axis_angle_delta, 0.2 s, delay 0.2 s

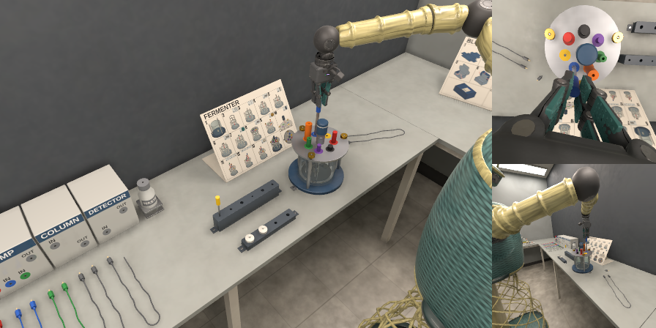R 761 -123 341, 0 0 -100, 23 97 0, 13. Base. Camera -34 775 1112, 60 -42 -68, -59 -80 -3

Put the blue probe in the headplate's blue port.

position: 0.0 -0.1 -6.6; rotation: 0.90 0.43 0.02 0.2; gripper: 0.0
base: 0.0 0.0 0.0
